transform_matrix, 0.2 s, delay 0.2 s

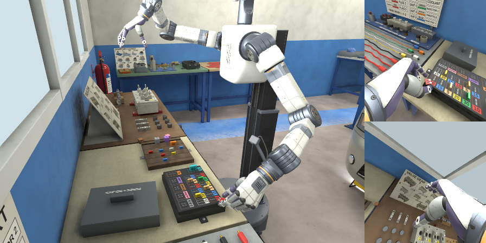R 595 -63 1261, 0 0 -100, 100 0 0, 96, tips 15 -12 123, 21 106 124, 4 106 125, -13 107 122, -28 104 102. L 347 610 851, 57 -42 -71, -60 -80 0, 15, tips 15 -26 124, 15 -68 126, 6 -44 74, -10 -40 66, -21 -39 59. Base. Camera 579 1133 1352, -17 -90 -39, -98 19 0
right matrix: -0.001 1.000 0.000 0.595 1.000 0.001 0.000 -0.063 0.000 0.000 -1.000 1.261; gripper: 0.096; thumb: 0.015 -0.012 0.123; index: 0.021 0.106 0.124; middle: 0.004 0.106 0.125; ring: -0.013 0.107 0.122; little: -0.028 0.104 0.102
left matrix: 0.570 -0.597 0.565 0.347 -0.426 -0.802 -0.418 0.610 0.703 -0.002 -0.711 0.851; gripper: 0.015; thumb: 0.015 -0.026 0.124; index: 0.015 -0.068 0.126; middle: 0.006 -0.044 0.074; ring: -0.010 -0.040 0.066; little: -0.021 -0.039 0.059
base: 0.000 0.000 0.000

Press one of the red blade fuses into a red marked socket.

right matrix: -0.001 1.000 0.000 0.595 1.000 0.001 0.001 -0.063 0.001 0.000 -1.000 1.261
left matrix: 0.473 -0.611 0.635 0.346 -0.367 -0.792 -0.488 0.611 0.801 -0.002 -0.599 0.847
